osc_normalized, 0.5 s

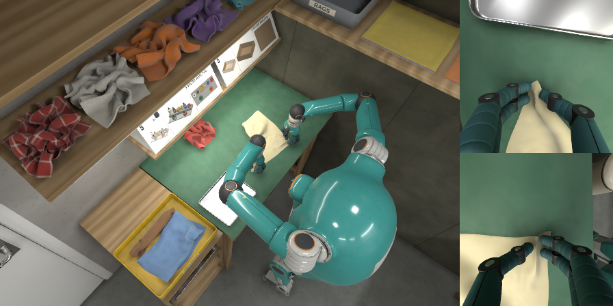R 377 -336 16, 0 1 -100, -98 17 0, 9, tips 0 -13 144, 12 13 146, -12 13 145. L 420 -89 16, 0 -1 -100, 100 8 0, 13, tips 0 13 144, 12 -16 146, -12 -17 146. Base. Camera 65 584 1422, 31 -41 -86, -79 -62 1

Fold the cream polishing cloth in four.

[-0.001, 0.000, 0.008, 0.000, 0.000, 0.000, 0.98, 0.000, 0.012, 0.001, 0.000, -0.015, 0.001, 0.000, -0.011, 0.000, -0.002, -0.003, 0.008, 0.000, 0.000, 0.000, 0.90, 0.000, -0.011, 0.000, 0.000, 0.006, 0.003, 0.000, 0.009, 0.003, 0.000, 0.000, 0.000]
